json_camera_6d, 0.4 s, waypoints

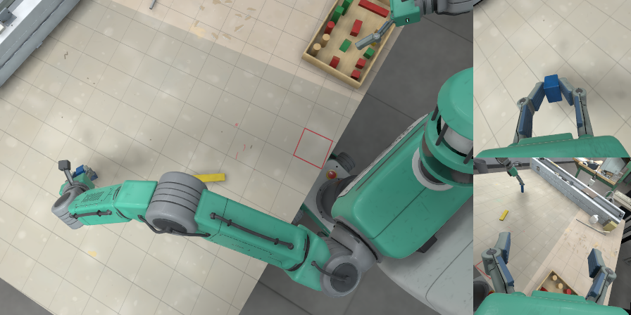R 271 -323 799, -87 8 48, -3 -99 10, 116. L -466 47 1035, -31 -37 87, 86 -50 9, 25. Base. Camera 1120, 0 -18 -98
{"right": {"position": [0.271, -0.323, 0.799], "rotation": [-0.487, -0.072, -0.870, -0.033, -0.994, 0.100], "gripper": 0.116}, "left": {"position": [-0.466, 0.047, 1.035], "rotation": [-0.406, -0.780, -0.476, 0.859, -0.504, 0.092], "gripper": 0.025}, "base": [0.000, 0.000, 0.000]}

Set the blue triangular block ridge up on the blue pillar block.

{"right": {"position": [0.271, -0.323, 0.799], "rotation": [-0.487, -0.071, -0.871, -0.033, -0.994, 0.100], "gripper": 0.116}, "left": {"position": [-0.466, 0.047, 1.035], "rotation": [-0.406, -0.780, -0.476, 0.859, -0.504, 0.092], "gripper": 0.048}, "base": [0.000, 0.000, 0.000]}
